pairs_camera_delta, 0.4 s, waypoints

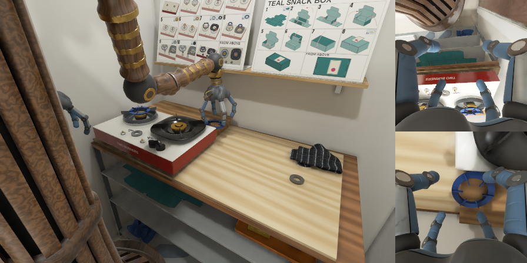R 113 -77 1059, 12 88 46, -23 -43 87, 123, tips 0 -71 179, 71 0 179, 0 71 179, -72 0 179. L -525 7 809, 10 82 56, -99 14 -3, 120, tips 0 70 179, 69 0 179, 0 -69 179, -69 0 179. Base. Camera 1362, -1 -88 -47

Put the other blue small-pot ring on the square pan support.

R: position x=-4 y=+4 z=+16 rotation rx=+2.6 ry=+7.3 rz=+10.0 grip=+1 thumb thumb_x=+0 thumb_y=+0 thumb_z=+0 index index_x=+1 index_y=+0 index_z=+0 middle middle_x=+0 middle_y=+0 middle_z=+0 ring ring_x=-1 ring_y=+0 ring_z=+0 | L: position x=+0 y=+0 z=+0 grip=+1 thumb thumb_x=+0 thumb_y=+0 thumb_z=+0 index index_x=+0 index_y=+0 index_z=+0 middle middle_x=+0 middle_y=+0 middle_z=+0 ring ring_x=+0 ring_y=+0 ring_z=+0 | base forward=+0 left=+0 turn_left=+0.0
